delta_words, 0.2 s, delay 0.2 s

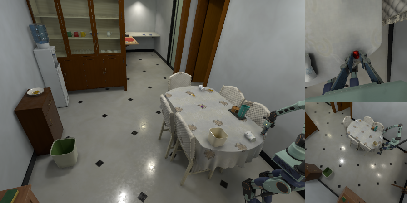R 1332 1239 1333, 0 100 0, 92 0 39, 23. Base. Camera 2031, 3 55 83, 100 -6 0

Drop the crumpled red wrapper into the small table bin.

R up 21 close 2
